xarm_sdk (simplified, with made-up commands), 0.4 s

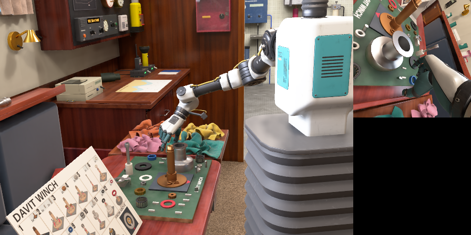R 362 -584 83, 24 -15 -96, 66 75 5, 51, tips 15 2 124, 16 91 125, 6 44 75, -10 40 66, -21 39 60. Base. Camera 438 975 677, -7 -96 -28, -100 9 -4
arm.set_servo_cartesian([362.2, -584.2, 83.3, 177.2, 16.6, 137.9])
arm.set_gripper_position(450)
arm.move_thumb(15.3, 1.7, 124.4)
arm.move_index(15.6, 91.1, 125.2)
arm.move_middle(5.9, 43.9, 74.7)
arm.move_ring(-9.9, 40.2, 66.5)
arm.move_little(-21.1, 39.2, 60.1)
base.move(0.0, 0.0, 0.0)

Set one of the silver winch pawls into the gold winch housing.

arm.set_servo_cartesian([362.0, -585.0, 59.3, 176.7, 19.9, 142.5])
arm.set_gripper_position(208)
arm.move_thumb(15.2, 20.3, 124.4)
arm.move_index(15.6, 70.5, 125.2)
arm.move_middle(5.9, 43.9, 74.6)
arm.move_ring(-10.0, 40.5, 66.4)
arm.move_little(-21.4, 39.3, 60.3)
